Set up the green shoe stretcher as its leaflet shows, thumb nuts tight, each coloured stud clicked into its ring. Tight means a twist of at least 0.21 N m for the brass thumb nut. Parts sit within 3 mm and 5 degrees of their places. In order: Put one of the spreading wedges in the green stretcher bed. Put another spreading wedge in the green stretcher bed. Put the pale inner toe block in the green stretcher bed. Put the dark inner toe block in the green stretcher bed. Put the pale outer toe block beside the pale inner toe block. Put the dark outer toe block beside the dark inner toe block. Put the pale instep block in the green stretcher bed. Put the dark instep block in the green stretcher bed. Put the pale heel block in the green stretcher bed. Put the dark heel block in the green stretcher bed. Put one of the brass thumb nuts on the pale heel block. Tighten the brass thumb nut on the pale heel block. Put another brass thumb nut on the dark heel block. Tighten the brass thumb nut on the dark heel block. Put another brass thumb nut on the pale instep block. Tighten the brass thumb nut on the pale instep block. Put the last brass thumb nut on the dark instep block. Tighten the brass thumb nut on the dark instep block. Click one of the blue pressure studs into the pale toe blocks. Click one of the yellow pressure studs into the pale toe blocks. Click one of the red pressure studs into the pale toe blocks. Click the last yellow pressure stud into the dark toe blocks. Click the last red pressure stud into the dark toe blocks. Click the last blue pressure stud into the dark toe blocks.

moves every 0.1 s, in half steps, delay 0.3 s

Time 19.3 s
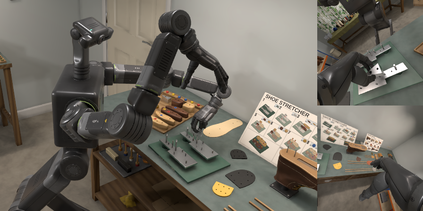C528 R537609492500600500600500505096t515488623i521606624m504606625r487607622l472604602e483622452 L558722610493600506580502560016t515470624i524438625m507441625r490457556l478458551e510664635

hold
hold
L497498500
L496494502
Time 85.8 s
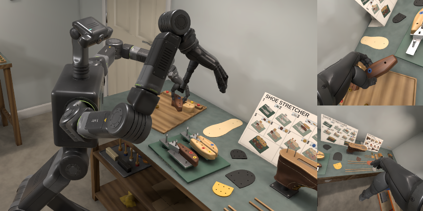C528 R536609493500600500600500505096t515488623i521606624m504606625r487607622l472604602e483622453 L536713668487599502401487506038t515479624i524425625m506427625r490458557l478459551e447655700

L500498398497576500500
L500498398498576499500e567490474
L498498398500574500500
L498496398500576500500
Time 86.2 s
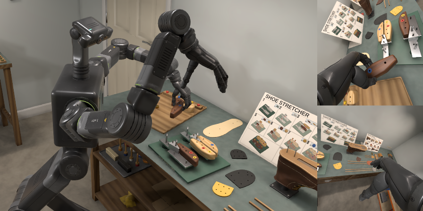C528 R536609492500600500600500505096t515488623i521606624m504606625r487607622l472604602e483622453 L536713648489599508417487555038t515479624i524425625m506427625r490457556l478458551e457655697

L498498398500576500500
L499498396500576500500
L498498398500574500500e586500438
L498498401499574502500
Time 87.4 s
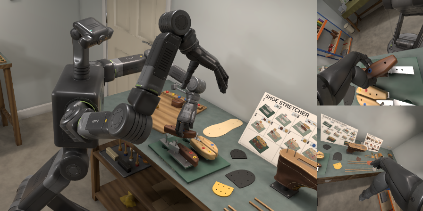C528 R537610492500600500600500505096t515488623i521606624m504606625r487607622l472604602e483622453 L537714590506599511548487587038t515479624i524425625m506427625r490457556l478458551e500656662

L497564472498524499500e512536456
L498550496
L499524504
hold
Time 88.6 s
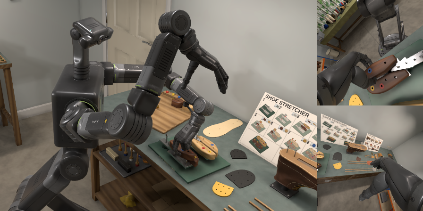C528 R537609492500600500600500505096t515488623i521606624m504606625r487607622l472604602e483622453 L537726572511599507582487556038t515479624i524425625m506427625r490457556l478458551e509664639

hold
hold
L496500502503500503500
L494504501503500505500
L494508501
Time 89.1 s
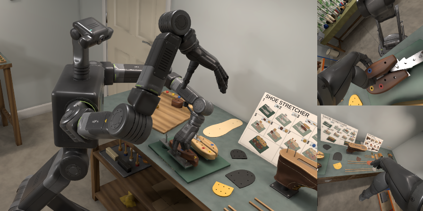C528 R536609492500600500600500505096t515488623i521606624m504606625r487607622l472604602e483622453 L537726572511599507582487556038t515479624i524425625m506427625r490457556l478458551e509664640

L496510502
L497512503
L500512503i498515497m500512496
L500510503
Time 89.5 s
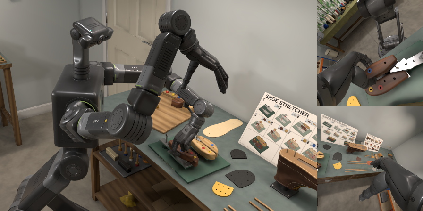C528 R537609492500600500600500505096t515488623i521606624m504606625r487607622l472604602e483622453 L536728572508599509582488556038t515479624i524425625m506427625r490457556l478458551e509665639

L500508503
L499506502
L499506502
L499506502
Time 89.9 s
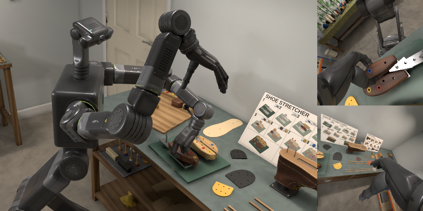C528 R536609492500600500600500505096t515488623i521606624m504606625r487607622l472604602e483622453 L537731572508599509582488556038t515479624i523425625m506427625r490457556l478458551e509666638

L497508503
hold
hold
Lt501481496i499511498m500509498
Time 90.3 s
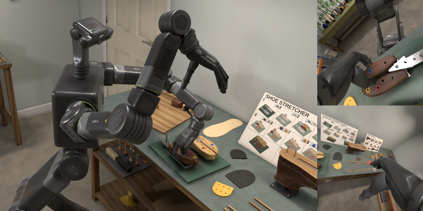C528 R536609492500600500600500505096t515488623i521606624m504606625r487607622l472604602e483622453 L537732572508599509582488556038t515480624i523425625m506427625r490457556l478458551e509667638

Lt500493499i500504499m500503499
Lt500501500i500499500m500499500
Lt500501500i500499500m500499500
Lt500502500i500498500m500499500
Lt500503500i500498500m500498500
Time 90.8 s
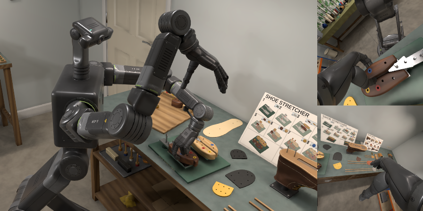C528 R536609492500600500600500505096t515488623i521606624m504606625r487607622l472604602e483622453 L537733572509599509582488556039t515480624i524425625m506427625r490457556l478458551e509667638

Lt500507500i500495500m500495500r500501501l500501501
Lt500509500m500494500r500503503
Lt500509500r500502506l500501504
L499500502l501501503
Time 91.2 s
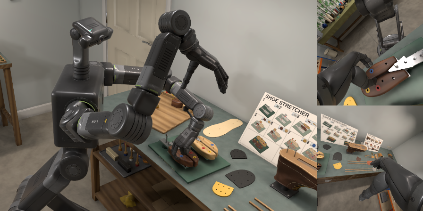C528 R536609492500600500600500505096t515488623i521606624m504606625r487607622l472604602e483622453 L537733572509599509582488555043t515481624i524422625m506425625r490457556l478458551e509667638

Lt500504500m500499500r500500503l501501506
Lr500500502
L499496502t500500501r500500502l500501504
L499478502r500500502l500500502
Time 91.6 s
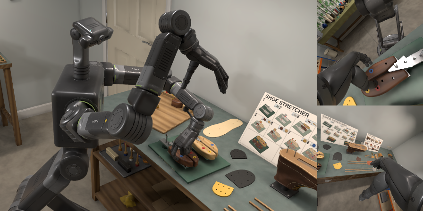C528 R537609492500600500600500505096t515488623i521606624m504606625r487607622l472604602e483622453 L537733572509599509582488556056t515490624i524419625m507419625r490460561l478460554e509668638

L499460502t500497500r500500502
L497464503t500497500r500500502
Lt500497500r500500502
hold
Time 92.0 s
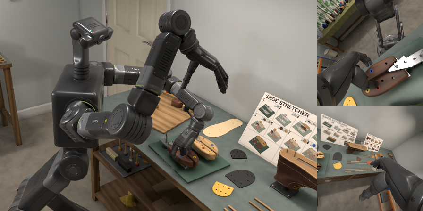C528 R537609492500600500600500505096t515488623i521606624m504606625r487607622l472604602e483622453 L537732572508599509582488556057t515491625i524419625m507419625r490460564l478461559e509667638

Lt500499500
hold
L494486508t500501500i500499500m500499500e499486507
L488466524499498502500e494476526
L476458552499496502500e483476559
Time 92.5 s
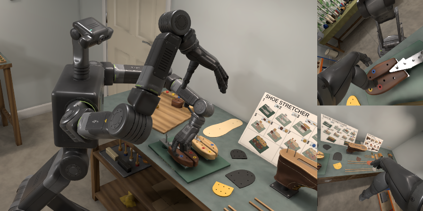C528 R536609492500600500600500505096t515488623i521606624m504606625r487607622l472604602e483622453 L537728573508599509582488556054t515488625i524419625m507419625r490460566l478461559e509665639

L460472588497494503500e466486596
L448488615497492503500e451494615
L444496627496492505500e436498621
L443498628496492505500e425498615
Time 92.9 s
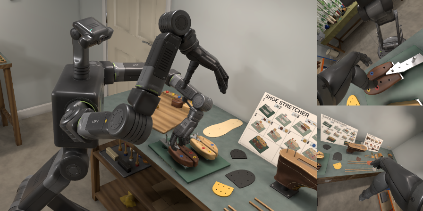C528 R536610492500600500600500505096t515488623i521606624m504606625r487607622l472604602e483622453 L532722582507599508581489557055t515488625i524418625m507418625r490460566l478461559e506661650

L438500630496492505500e415500611
L440498629496492505500e407500602
L441498630496492505500e403500591
L441498630496492505500e396498581
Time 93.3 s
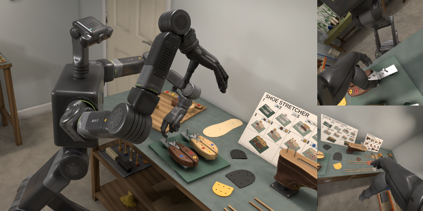C528 R536609492500600500600500505096t515488623i521606624m504606625r487607622l472604602e483622452 L523721604505600506578492562055t515488625i524418625m507418625r490460566l479461559e495661668

L441500630498492506500e395498569
L441498630496492505500e389494562
L441498627497492503500
L441496627497492503500
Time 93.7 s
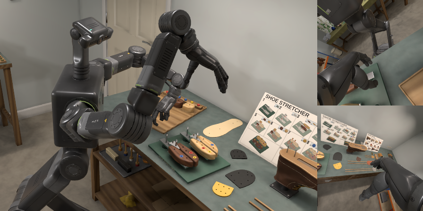C528 R536609492500600500600500505096t515488623i521606624m504606625r487607622l472604602e483622453 L510721633502600503574497567055t515488625i524418625m507418625r490460566l479461559e470660691

L441498627499492504500
L443504628496492505500
L444512627496492505500
L449528618497492503500
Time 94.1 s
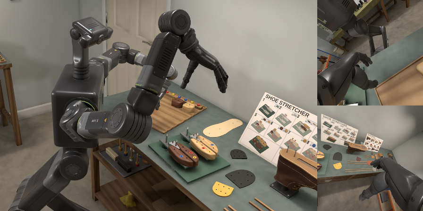C528 R536609492500600500600500505096t515488623i521606624m504606625r487607622l472604602e483622453 L499721655500600500571500570055t515488625i524418625m507418625r490460566l479461559e453660698

L455550603499492504500
L468562575
L482564542
L493548515500500500500
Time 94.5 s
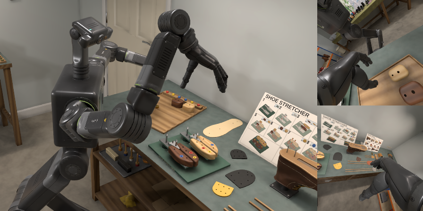C528 R536609493500600500600500505096t515488623i521606624m504606625r487607622l472604602e483622453 L488725680498600497567503574055t515488625i524418625m507418625r490460566l479461559e437660701

L497524503
hold
hold
hold
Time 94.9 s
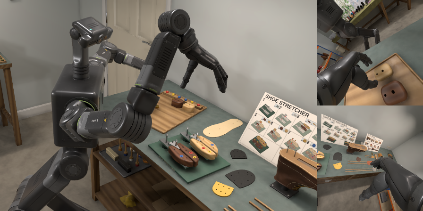C528 R536609493500600500600500505096t515488623i521606624m504606625r487607622l472604602e483622453 L485737688497600496566505575055t515488625i524418625m507418625r490460566l479461559e436662701

L501498498
L496506502t500497500i500502500m500501500
L488518508t500490499i500505500m500504500r500500498l500500499
L484530510500498500500t500495500i500502500m500502500r500500499l501500500
L488538508t500502500i500499500m500499500r500500501
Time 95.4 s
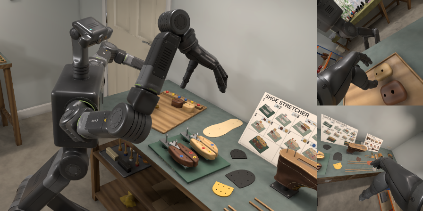C528 R536609493500600500600500505096t515488623i521606624m504606625r487607622l472604602e483622453 L485737688497600497566504575055t515488625i524418625m507418625r490460566l479461559e436662701

L493540502i500498500m500498500r500500501
L497534500l500500501
L500522500
hold
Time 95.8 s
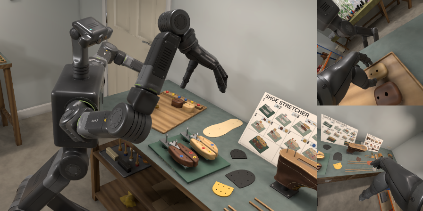C528 R536609493500600500600500505096t515488623i521606624m504606625r487607622l472604602e483622453 L482745690497600496565505576051t515486625i524419625m507419625r490460566l479461559e436663701

L500500497
L500498497
hold
hold
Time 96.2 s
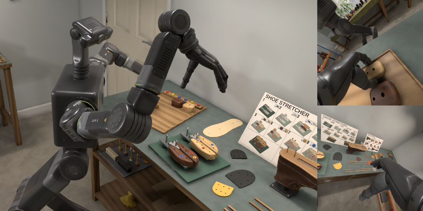C528 R536609493500600500600500505096t515488623i521606624m504606625r487607622l472604602e483622453 L482748690497600497565505576053t515487625i524419625m507419625r490460566l479461560e437663701

hold
L503498497
hold
L501498496
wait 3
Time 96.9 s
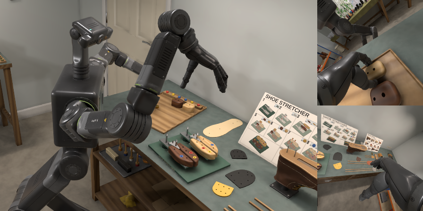C528 R536609493500600500600500505096t515488623i521606624m504606625r487607622l472604602e483622453 L482748690497600497565504576053t515487625i524419625m507419625r490460566l479461560e438663701

L500498500t500503500i500497500m500497500
L502498501
hold
L503498500i500498500
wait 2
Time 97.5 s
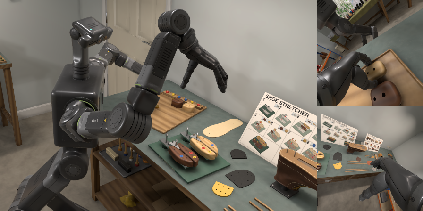C528 R536609493500600500600500505096t515488623i521606624m504606625r487607622l472604602e483622453 L482748690497600497565504576056t515489625i524418625m507418625r490460566l479461560e438663701

L500498500
hold
hold
hold
